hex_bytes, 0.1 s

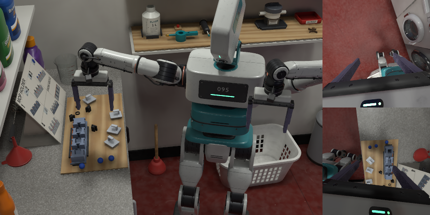R -285 1044 1374, 0 100 0, -100 0 7, 128. L 394 1030 1220, 0 100 0, -98 0 19, 128. Base. Camera 1312, -1 61 79, 100 1 0

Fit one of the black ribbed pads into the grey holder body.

70F85487D8048077354EA800800800800800800000800800800
